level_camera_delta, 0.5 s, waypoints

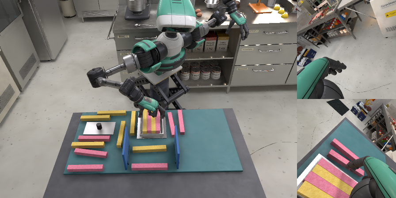R -27 849 830, -1 100 -3, 100 1 -1, 96, tips 15 -11 123, 24 104 125, 6 104 125, -10 40 63, -22 40 56. L 508 683 1340, 0 100 0, -66 0 75, 96, tips 15 12 123, 21 -106 124, 4 -106 125, -13 -107 122, -28 -104 102. Base. Camera 933, -3 66 75, 100 5 0

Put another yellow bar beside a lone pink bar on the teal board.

R490498496500501498488t500513501i500490501m500492500r500500503l501499503 L500500500
